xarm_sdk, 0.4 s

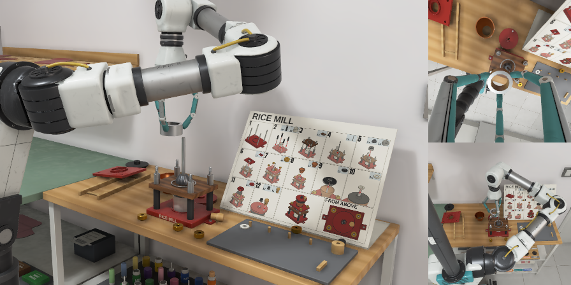R 412 -202 248, 0 1 -100, -25 -97 -1, 53, tips 0 -32 199, 29 17 199, -29 16 199. Base. Camera -531 -906 471, 83 50 -22, 52 -85 2
arm.set_servo_cartesian([411.7, -202.3, 247.8, -179.6, 0.1, -14.6])
arm.set_gripper_position(257)
arm.move_thumb(0.0, -31.9, 198.8)
arm.move_index(28.8, 17.1, 199.1)
arm.move_middle(-28.7, 16.4, 199.3)
base.move(0.0, 0.0, 0.0)

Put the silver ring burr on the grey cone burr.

arm.set_servo_cartesian([423.2, -234.9, 171.2, -179.9, 0.0, -14.6])
arm.set_gripper_position(184)
arm.move_thumb(0.0, -13.4, 194.4)
arm.move_index(4.3, 2.9, 191.3)
arm.move_middle(-2.6, 2.2, 191.5)
base.move(0.0, 0.1, 0.0)
